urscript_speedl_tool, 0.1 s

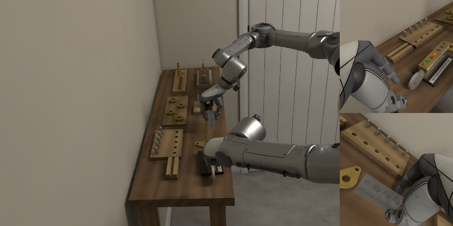R 100 733 1334, 0 100 0, -100 0 6, 12, tips 15 29 134, 16 68 136, 7 47 72, -11 44 64. L 99 673 925, 19 91 36, 88 0 -47, 12, tips 15 -31 134, 16 -71 136, 7 -47 80, -11 -44 71. Base. Camera 810, -5 46 89, 99 10 0

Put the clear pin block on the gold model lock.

speedl(in_tool([0.222, 0.020, -0.087, 0.00, 0.00, -0.10]), a=5) # right
rq_move(255) # right
set_thumb([0.000, 0.000, 0.000]) # right
set_index([0.000, 0.000, 0.000]) # right
set_middle([0.000, 0.000, -0.009]) # right
set_ring([0.000, 0.000, 0.000]) # right
speedl(in_tool([-0.005, -0.002, 0.001, 0.00, 0.00, 0.00]), a=5) # left
rq_move(226) # left
set_thumb([0.000, 0.000, 0.000]) # left
set_index([0.000, 0.000, 0.000]) # left
set_middle([0.000, 0.000, 0.000]) # left
set_ring([0.000, 0.000, 0.000]) # left
set_base([0.000, 0.000, 0.00])
